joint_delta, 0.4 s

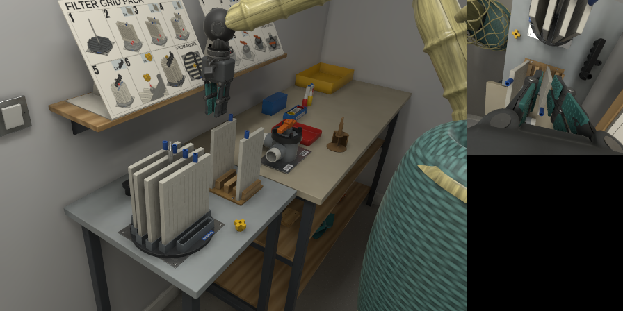R joints 144 3 41 90 -27 -66 119, 723 90 315, 0 1 -100, 96 29 0, 20. Torso joints 620. Camera -89 699 734, 66 -56 -49, -62 -78 6

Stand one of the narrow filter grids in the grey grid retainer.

R469538469489467506457500
